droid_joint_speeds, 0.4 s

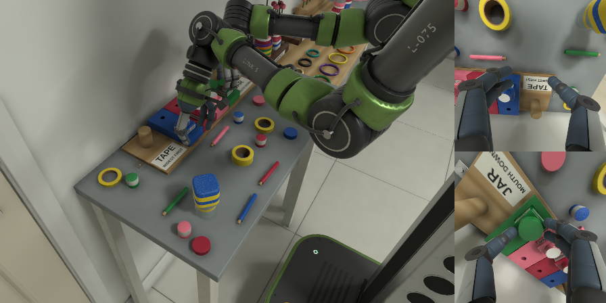R joints -20 16 72 -34 -67 -118, 595 -98 78, 0 0 -100, -83 56 1, 42, tips 0 -30 146, 12 29 147, -12 29 147. L joints -17 10 86 -40 -106 -81, 512 163 113, 0 0 -100, 0 100 0, 56, tips 0 37 146, 12 -36 147, -12 -36 146. Torso joints 816. Base. Camera 135 650 689, 35 -59 -72, -84 -53 3

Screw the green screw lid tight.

[0.01, -0.01, 0.02, 0.05, 0.02, -0.08, 0.67, 0.000, 0.000, 0.000, 0.000, 0.000, 0.000, 0.000, 0.000, 0.000, 0.00, 0.00, 0.00, 0.00, 0.00, 0.00, 0.55, 0.000, 0.000, 0.000, 0.000, 0.000, 0.000, 0.000, 0.000, 0.000, 0.000, 0.000, 0.000, 0.000]
